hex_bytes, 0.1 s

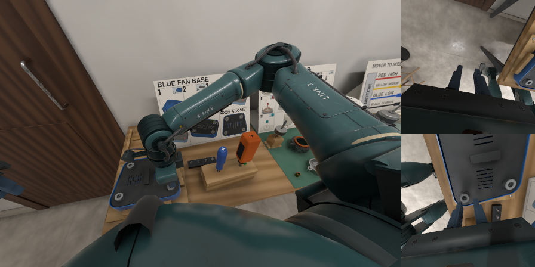R -93 405 192, 0 100 0, -28 0 96, 24. L -502 356 135, -1 100 0, 98 1 21, 27. Base. Head -19 46. Camera 501, 0 72 70, 100 0 0

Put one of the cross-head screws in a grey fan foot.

75D8AE7FF800800800D4F800800800800800800C09800800800800800
